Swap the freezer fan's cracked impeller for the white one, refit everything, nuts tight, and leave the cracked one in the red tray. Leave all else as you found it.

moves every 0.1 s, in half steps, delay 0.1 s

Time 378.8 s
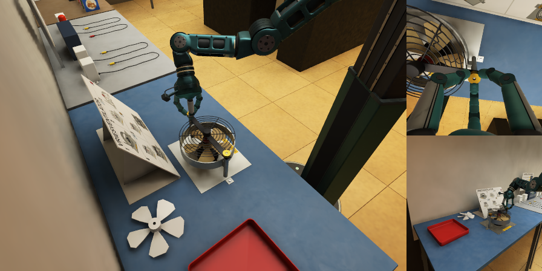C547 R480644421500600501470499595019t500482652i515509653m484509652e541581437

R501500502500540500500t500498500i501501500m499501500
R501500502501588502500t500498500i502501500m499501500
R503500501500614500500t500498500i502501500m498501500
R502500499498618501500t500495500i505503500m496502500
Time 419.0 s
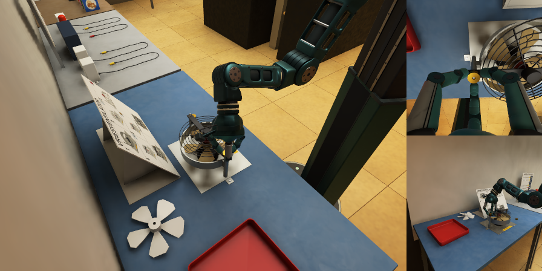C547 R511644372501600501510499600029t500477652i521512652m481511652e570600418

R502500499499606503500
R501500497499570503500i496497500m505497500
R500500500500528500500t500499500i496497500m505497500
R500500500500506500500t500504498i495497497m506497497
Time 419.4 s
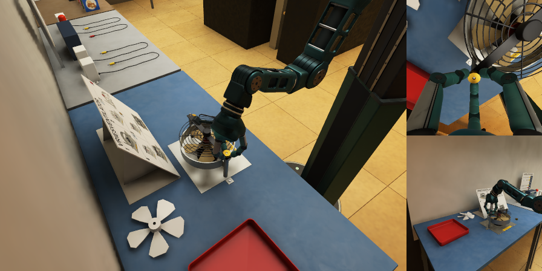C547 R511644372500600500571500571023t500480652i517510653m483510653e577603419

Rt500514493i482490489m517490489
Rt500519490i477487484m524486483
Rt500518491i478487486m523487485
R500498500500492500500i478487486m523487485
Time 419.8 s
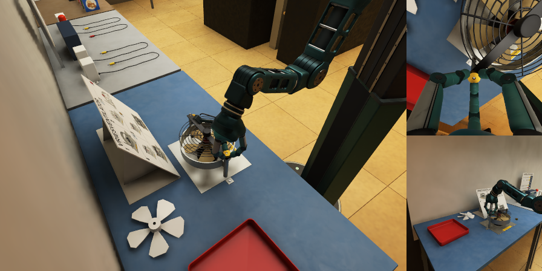C547 R511645372500600500573500569019t500482651i515509652m485509652e578603419

R500498500500454500500t500516493i480489488m521488487
R498498501502414499500t500514494i482490490m518490489
R498500501500392500500t500513494i484491491m516491491
R500500500500386500500
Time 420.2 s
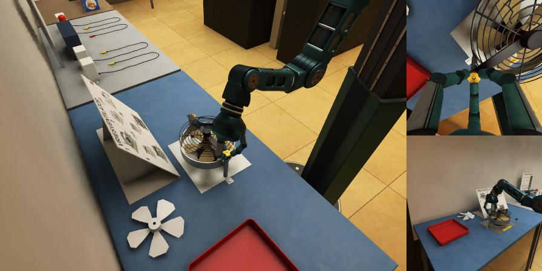C547 R511645372500600501549499587019t500482652i515509651m485509652e575603419

R499498498500386500500i485492491m515491491
R499500498499386498500t500512495i486492492m514492492
R499500498499386498500t500511495i486492493
R499500498499394498500t500508497i490494495m511494495
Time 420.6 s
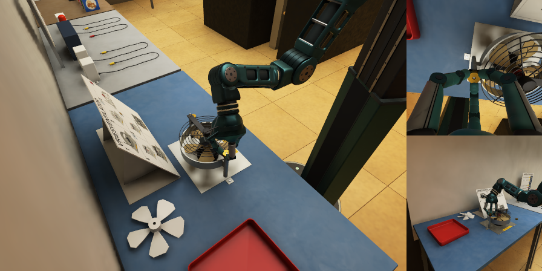C547 R511645372499600500471499596019t500482652i515509652m485509652e565597417

R501498497500430500500t500503499i497498499m504498499
R501500497502478499500t500499500i501500500m499500500
R500500500502538499500t500499500
R500500500502586499500t500498499i501501499m499500499
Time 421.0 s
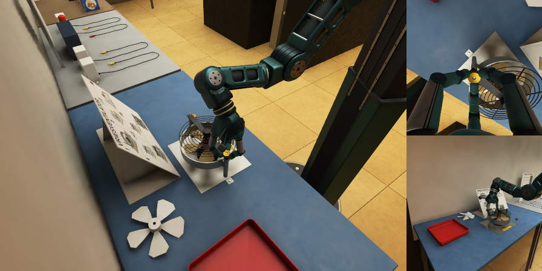C547 R511644372500600500428500570021t500481652i516509652m483510653e558592413

R503500501500610500500t500498499i502501499m499501499
R503500501500614500500t500496500i504502500m497502500
R501502502500614500500t500497500i504502500m497502500
R500502500501614502500t500501501i500500501m502499500
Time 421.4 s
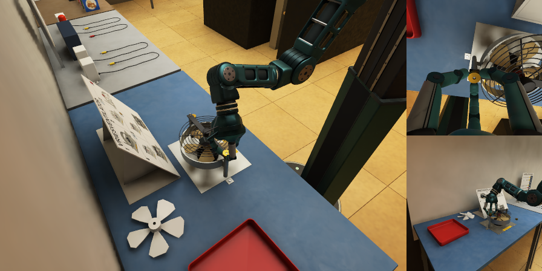C547 R511644372501600500489500599026t500478651i519511651m482511652e567599418

R500500500501614502500t500503501i497498501m504498500
R502500499501606502500i497498501
R499500498499570503500t500504500i496498500m504498500
R499500498499522503500t500505500i495497500m501500500
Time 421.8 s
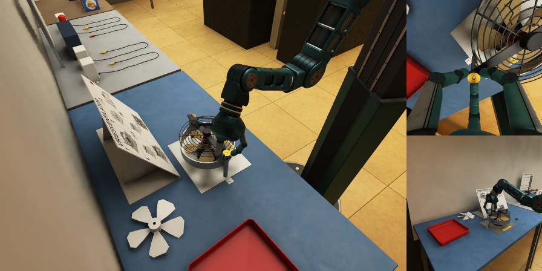C547 R511644372501600500563499578024t500479653i518510653m483510652e576603419

R500500500501462502500t500505500i498499500
R501502502502414499500t500502499i496498498m504498498
R500502500502390499500t500505497i492495495m509495496
R498502501500386500500t500509495i487493493m513492494
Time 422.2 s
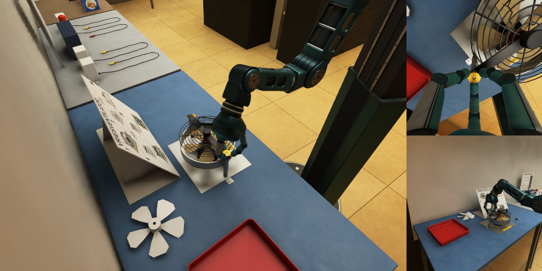C547 R511644372500600501549500587022t500481653i517510653m483510653e575603419

R500500500499386498500t500511495i486492493m514492493
R499500498499386498500t500511495
R499500498499386498500
R499500498500394500500t500508496i490494495m510494495
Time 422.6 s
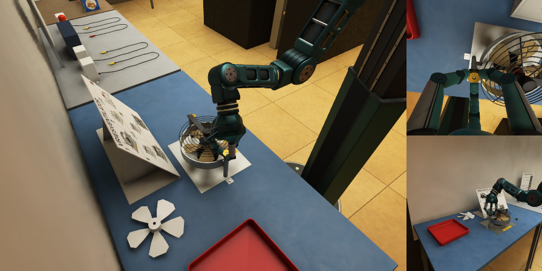C547 R511645372500600501471499596019t500482652i516509652m485509652e565597417

R499498498500430500500t500503499i497498499m503498499
R501498497500478500500t500499500i501500500m499500500
R502500499500538500500t500498500i501501500
R500500500500586500500t500498500i502501500m499501500
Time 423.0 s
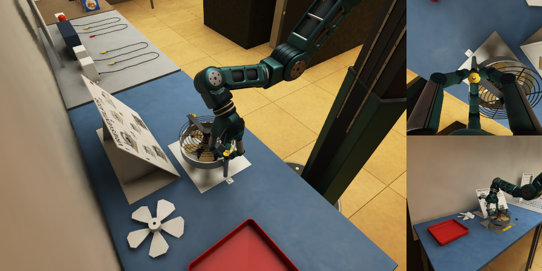C547 R511644372500600500429500570021t500481652i516509653m484509653e558592413

R500500500500610500500t500497500i502501500m499501499
R500500500500614500500t500495500i505503500m495503500
R502500499500614500500
R500500500500614500500t500504500i497498500m502499500
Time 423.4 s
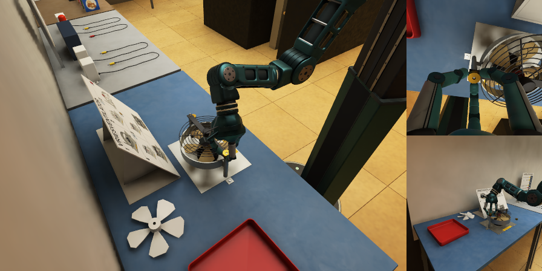C547 R511644372500600501489499599027t500477652i519511653m482511652e567599418

R500500500501614502500t500505500
R502500499499604503500t500505500
R501500497499570503500t500505500i495497500m504498500
Rt500505500i499499499m504498500
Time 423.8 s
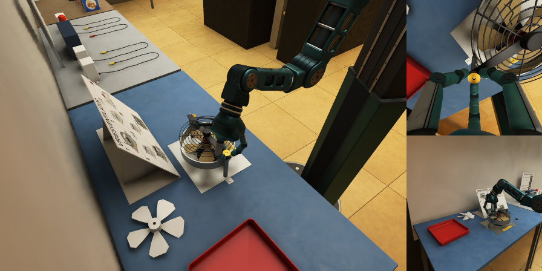C547 R511644372501600500563500578024t500480653i517510653m483510652e576603419

R500500500501506502500t500501499i497498498m501499499
Rt500504497i491495495m506496496
Rt500508495i486492493m511494493
Rt500508497i489494495m510495495
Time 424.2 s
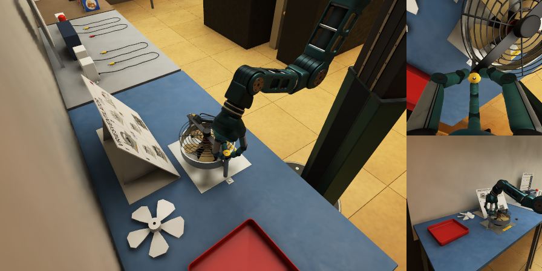C547 R511644372500600500573500569022t500481652i517510653m483510652e578603419

R500500500500492500500t500507497
R500500500502456499500
R500500500501414497500
R498500501499392498500
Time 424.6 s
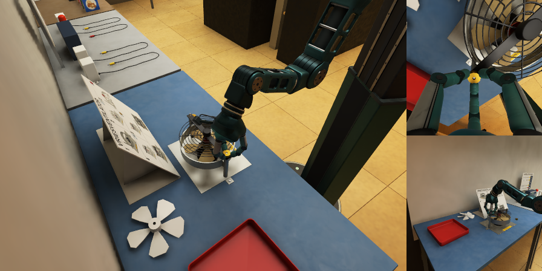C547 R511645372500600500564500577020t500481652i516509652m484509652e577603419

R498500501499388498500t500508496i488493494m510495495
R500498500500386500500t500509496i487493494m511494495
R500500500500386500500t500510496i486492493m512493494
R499500498499386498500
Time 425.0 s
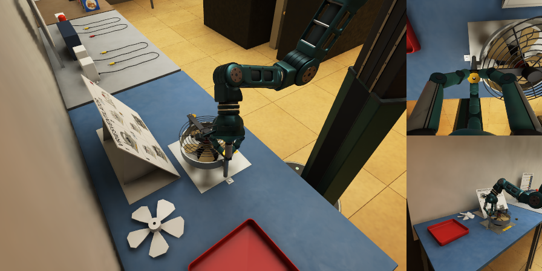C547 R511645372500600501491499600020t500482652i516509652m485509651e568599418

R499498498499394498500t500508497i489494495m509495496
R500498500499430498500t500502499i496498499m503498499
R502500499500478500500t500499500i501500500m499500500
R502500499500538500500t500498500i501501500
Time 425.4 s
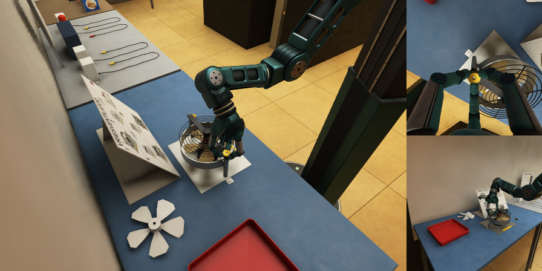C547 R511645372500600500429500571020t500481652i516509653m484509652e558592413

R500500500500586500500t500498500i502501500m499501500
R500500500500610500500t500498500i502501500m499501500
R500500500500614500500t500496500i504502500m497502500
R502500499500614500500
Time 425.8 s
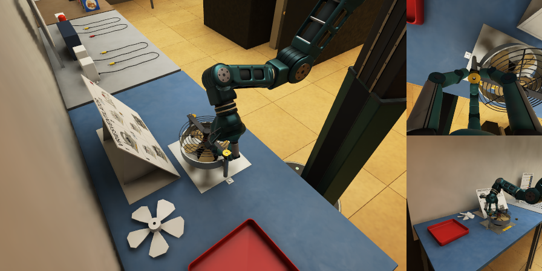C547 R511644372500600500469500595025t500479652i518510653m482510652e564597417

R502500499501614502500t500503500i496498499m502499500
R500500500501614502500i495497500m504498500
R500500500499606503500
R500500500499570503500t500500501i496497500m504498500
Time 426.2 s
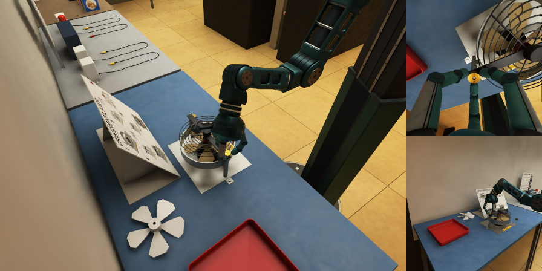C547 R511645372501600501548499588025t500479652i517510652m482510652e575602419

R502500499501520502500t500502499i496498498m503498498
R500500500500462500500t500506497i492495495m508495496
R500500500500416500500t500508496i490494494m509495495
R499500498500392500500
